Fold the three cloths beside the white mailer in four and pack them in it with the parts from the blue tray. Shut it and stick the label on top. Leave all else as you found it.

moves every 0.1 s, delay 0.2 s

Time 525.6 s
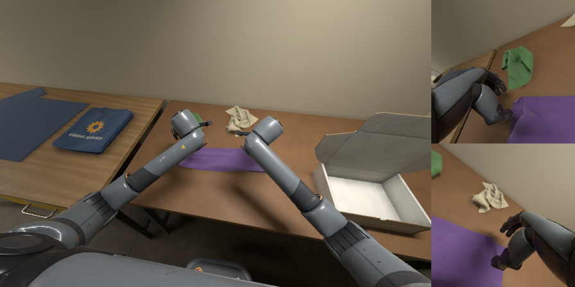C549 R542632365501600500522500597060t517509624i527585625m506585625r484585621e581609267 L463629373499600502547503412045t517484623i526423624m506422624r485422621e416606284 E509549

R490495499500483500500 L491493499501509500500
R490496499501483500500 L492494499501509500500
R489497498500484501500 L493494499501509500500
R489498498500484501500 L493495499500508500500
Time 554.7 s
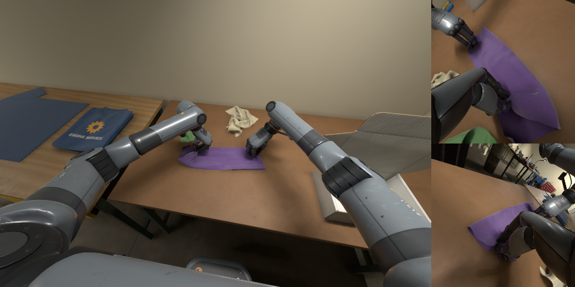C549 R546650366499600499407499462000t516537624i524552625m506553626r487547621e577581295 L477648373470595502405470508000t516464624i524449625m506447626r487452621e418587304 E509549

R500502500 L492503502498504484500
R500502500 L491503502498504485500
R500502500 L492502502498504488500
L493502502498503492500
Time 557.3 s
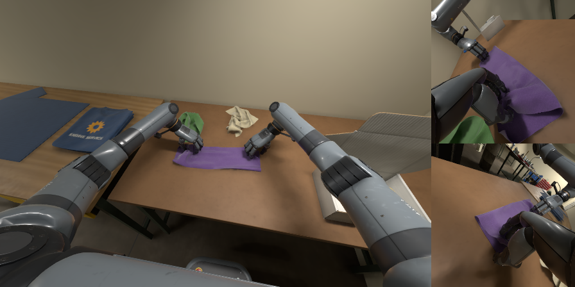C549 R550652367498600499405498468044t517517623i526578625m506577625r485577621e577581295 L467650375502600499401502517031t517476622i526430624m506426623r485427621e415589301 E509549

R503502501500501499500 L497501501t500502501m500504501r501506500
R503502501500501499500m500499500 L497502501500500500500i500501501r500505500
Ri500498500 Lm500502501r500504500
Rt499499500i500498499 L499502500i500502500m500502500r500503500
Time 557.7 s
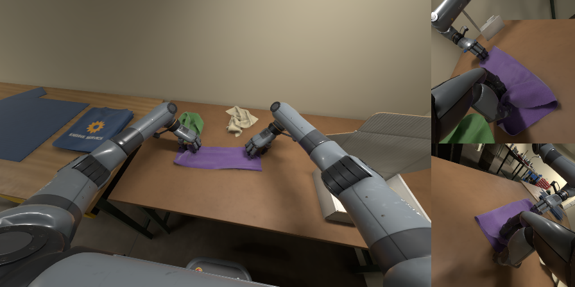C549 R550652368498600500405498469044t517517623i526578625m506577625r485577621e577580295 L466650376502600499401503517026t517474622i526431624m506431624r486434621e414589301 E509549

R501502501 Lt499503501m500502500r500503500
Lm500502500
Li500501500r500502500
Lm500502500
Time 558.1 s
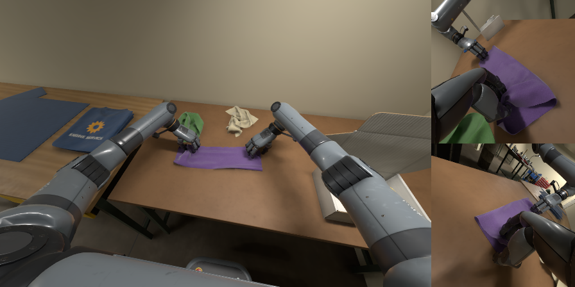C549 R551652368498600500405498469043t517517623i526576624m506577625r485577621e577580295 L466650376502600499401503517024t517473623i525433624m506433625r486438621e414589301 E509549

R500501500 L500501500r500501500
R500498500 L499498500i500501501r500501500
R500493499i500501501 L499494501m500501500r500501500
R500486498 L499487501t500501500i500502500m500501500r500502500
R500482496 L499481500t500499500m500502500
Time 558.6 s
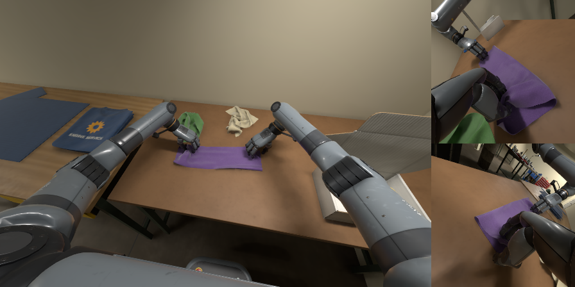C549 R551651367499600500405499469043t517517623i526576624m506577625r485577621e578581294 L465649375502600499401502517024t517475623i525434625m506435625r486440621e414588301 E509549

R499480496m500501500 L498480499501500499500i500497500m500496500r499491500e490492500
R499480496 L498481500t500505500i501491500m500490500r499489500
R499484497 L498485501t500511500i501486500m500489500r499486500
R499490498e507495500 L499489500i501489500m500489500r499491500
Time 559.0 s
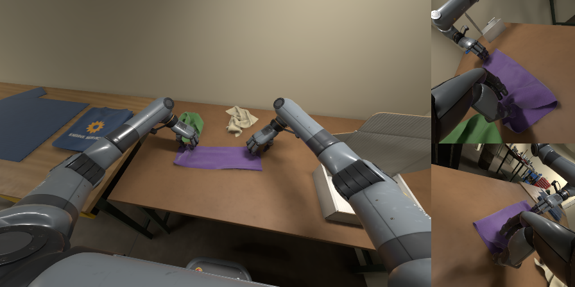C549 R551642366499600500405499469044t517517623i526577625m506577625r485577621e584581292 L464641376503600500401503517028t517476623i525432625m506432625r486434621e410585301 E509549

R500495499 L500494500m500492500r499490500
hold
Li500499500
hold
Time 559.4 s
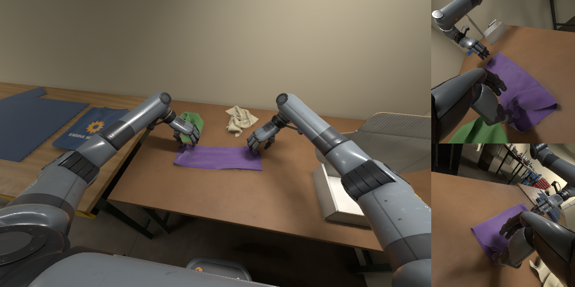C549 R550639365499600500405499469044t517517623i526577625m506577625r485577621e587579291 L464638376503600500401503517048t517486623i526421625m506421625r485423621e409584301 E509549

hold
R500502500500499500500
R500504501
R499506501500499500500
R498506500500499499500
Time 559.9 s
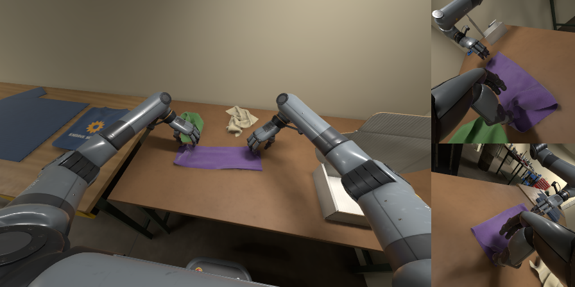C549 R550640365499600499405499469044t517517623i526577625m506577625r485577621e586579292 L464638376503600500401503517050t517486623i527420625m506420625r484420621e409584301 E509549

R499506500500499499500
R499505500500499499500
R499505500
R499505501501499500500
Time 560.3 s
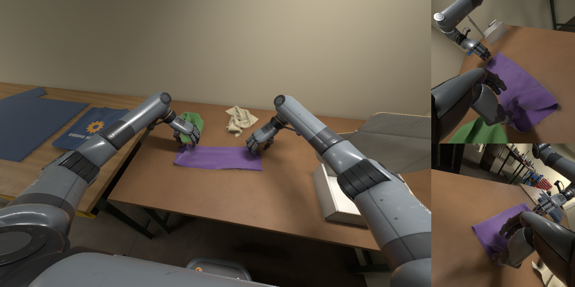C549 R550643365500600499406500467044t517516623i526577625m506577625r485577621e584580292 L464638376503600500401503517050t517486623i527420625m506420625r484420621e409584301 E509549

R499506501501499500500
R499506500500499499500
R499505500500499499500
R499505501500499499500
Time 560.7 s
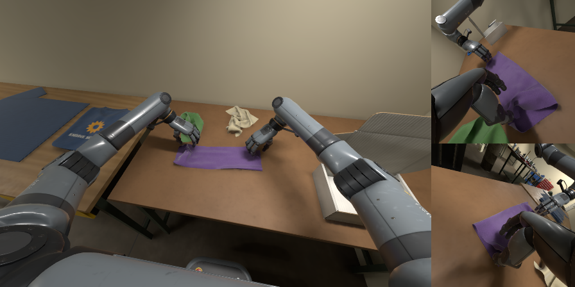C549 R549645366500600500406500466044t517516623i526577625m506577625r485577621e582580293 L464638376503600500401503517050t517486623i527420625m506420625r484420621e409584301 E509549

R499505501
R499506500500499500500
R500506500501498500500
R499505500
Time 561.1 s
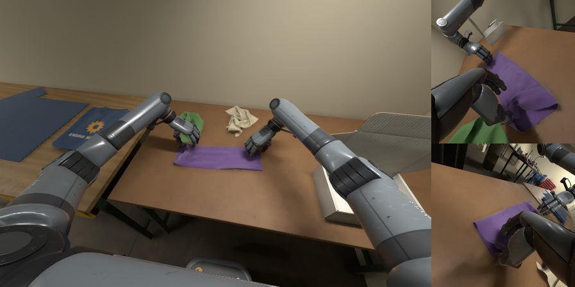C549 R549648366501600500407501464044t517516623i526577625m506577625r485577621e580580294 L464638376503600500401503517050t517486623i527420625m506420625r484420621e410584301 E509549

R499505500500499499500
R499506500500499499500
R499504501
R500502500
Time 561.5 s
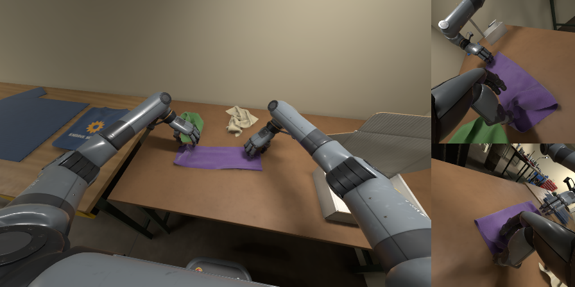C549 R549650366502600500407502463044t517516623i526577625m506577625r485577621e578580294 L464638376503600500401503517050t517486623i527420625m506420625r484420621e409584301 E509549

hold
hold
Ri500499500m500499500
R499500500t500505500i499494500m500495500r500495500
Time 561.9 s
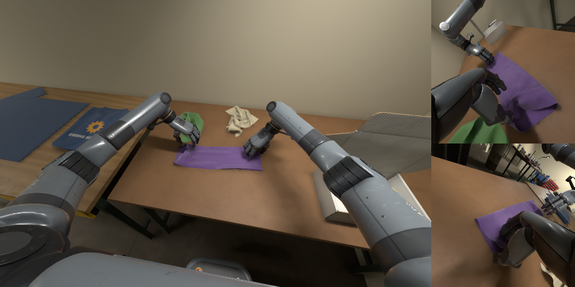C549 R549651366502600501407502462044t517516623i526577625m506577625r485577621e578580294 L464638376503600500401503517050t517486623i527420625m506420625r484420621e409584301 E509549

hold
R498500499i499494500m500495500r500495500
R498500499t500504500i499494500m500495500r500495500
R498500499i499494500m500495500r500495500
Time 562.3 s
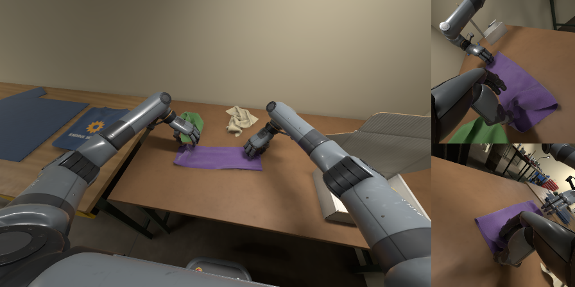C549 R548651366502600501407502462033t517521623i526570625m506572625r485572621e578581294 L464638376503600500401503517050t517486623i527420625m506420625r484420621e410584301 E509549

R497500499t500504500i499493500m500495500r500495500
R497500498t500504500i499493500m500495500r500495500
R497500498t500504500i499493499m500495500r500495500
R498499499t500504500i499493499m500495500r500495500
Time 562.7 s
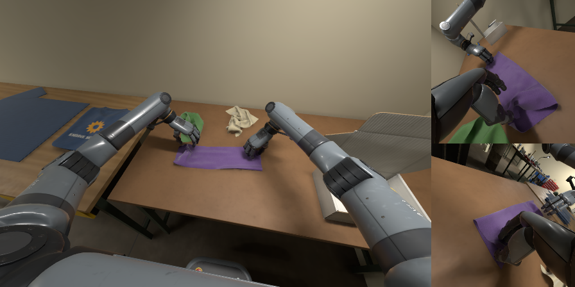C549 R547651366502600500407502462021t517526623i525561625m506565625r486565621e578581294 L464638376503600500401503517050t517486623i527420625m506420625r484420621e410584301 E509549

R498499499t500504500i499494500m500495500r500495500
R497500499t500504500m500495500r500495500
R497500499t500505500i500495500m500495500r500495500
R497500499t500505500i499494499m500495500r500495500
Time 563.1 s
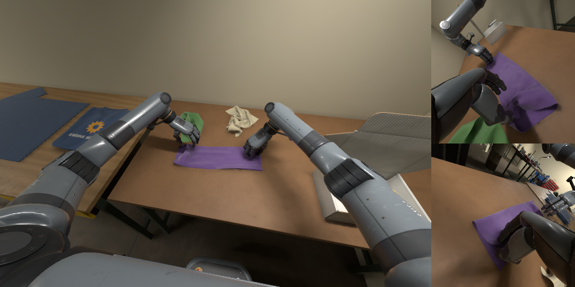C549 R546651365502600501407502462011t517530624i524555625m506560625r486560621e579582294 L464638376503600500401503517050t517486623i527420625m506420625r484420621e409584301 E509549

R498500499501500499500t500505500i499494499m500495500r500495500
Rt500505500m500494500r500495500
R500500500500500500500t500506500i500497499m500494500r500495500
Rt500506499m500494499r500495500
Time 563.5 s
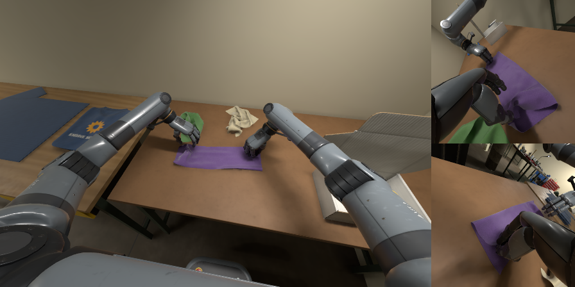C549 R545651365503600501407503462001t517534624i524550625m506553625r487554621e579582293 L464638376503600500401503517050t517486623i527420625m506420625r484420621e410584301 E509549

R500500500t500503499i500499500m500498499r500495500
Rt501510497i500494498m500496498
Rt502515495i499491497m500495497
Rt502519494i499489496m500494497
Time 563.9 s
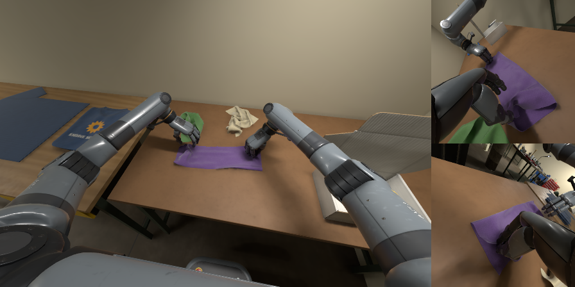C549 R545651365503600501407503462000t517535624i524551625m506551625r487548621e579582293 L464638376503600500401503517050t517486623i527420625m506420625r484420621e410584301 E509549

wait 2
Ri499489496
Rm500493497
Rt502519494
Rt502520493
hold
R500500500
R500497499500500499500
R500494498501500497500
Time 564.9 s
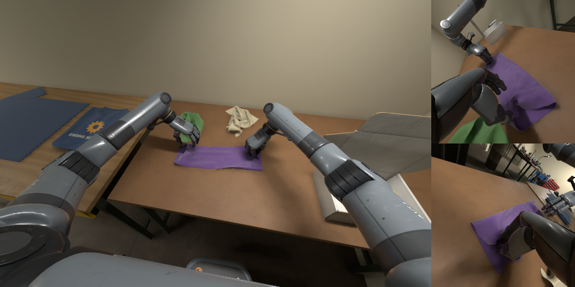C549 R545651365503600501407503462000t516535624i524550625m506551626r487547621e579582293 L464638376503600500401503517050t517486623i527420625m506420625r484420621e410584301 E509549

R499491498502500495500
R499488497503500493500
R498486496503500493500
R499487496503501493500
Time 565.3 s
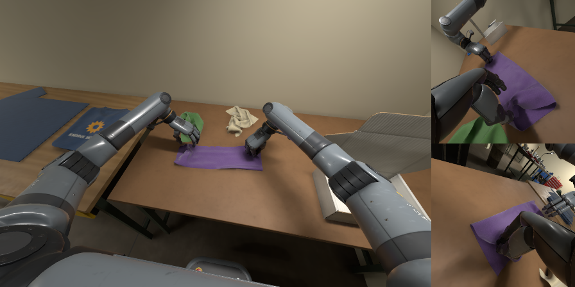C549 R545648364508600503408509462000t516535624i524550625m506551626r487547621e583582291 L464638376503600500401503517050t517486623i527420625m506420625r484420621e409584301 E509549

R498489496502501494500
R499492497502500496500
hold
R500499500500500499500
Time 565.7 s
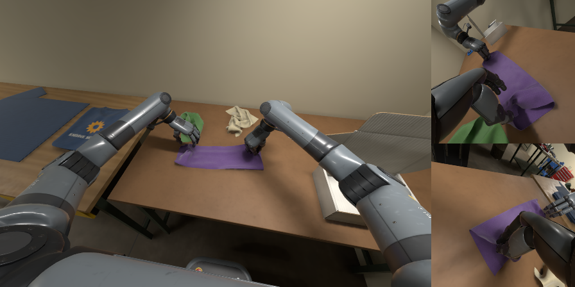C549 R545643363518598507409519464000t516535624i524550625m506551626r487547621e587582290 L464638376503600500401503517050t517486623i527420625m506420625r484420621e409584301 E509549

hold
hold
hold
hold
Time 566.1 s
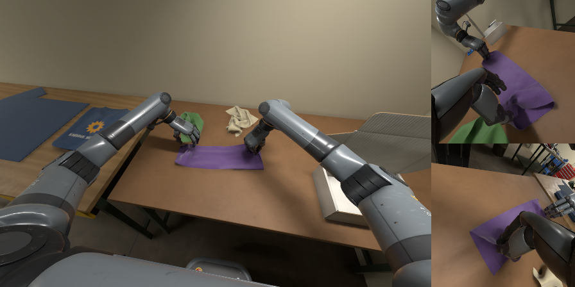C549 R545642363519598508409521464000t516535624i524550625m506551626r487547621e587581290 L464638376503600500402503517050t517486623i527420625m506420625r484420621e409584301 E509549

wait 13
R501499500501500497500
R502499501503499493500 L500500500500501501500
R502499502505499490500 L499500500500501502500
R501499501505499487500 L498500500500500503500
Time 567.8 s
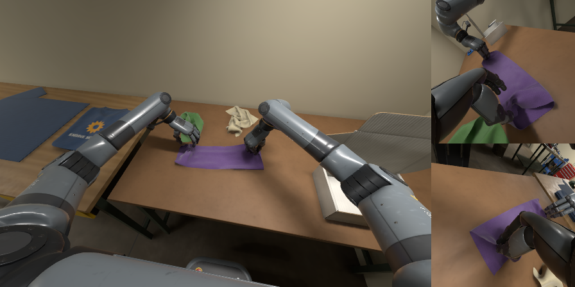C549 R545642363522597509410524464000t516535624i524550625m506551626r487547621e587581290 L464638376503600500402503517050t517486623i527420625m506420625r484420621e410584301 E509549

R500499500506499485500 L497500501501500503500
R499500500506499485500e500494503 L496501501501500503500
R499501499506499486500 L496501501501500503500
R499501499506499486500 L495501501500500503500
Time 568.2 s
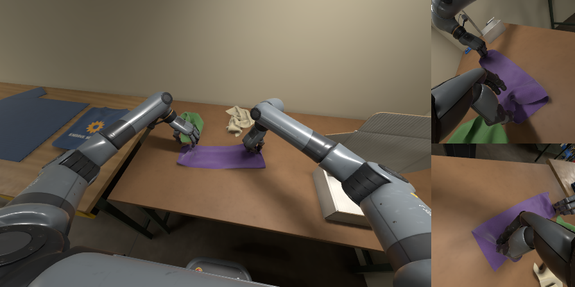C549 R546641364543588518419547465000t516536624i524550625m506551626r487547621e587579291 L463638376498600500402498518050t517486623i527420625m506420625r484420621e410584301 E509549

R497503499504499489500 L494502502500500504500
R495506498502499494500 L493504502501500505500
R492510497 L493505502501500505500
R490512496500500502500 L493506502501500506500
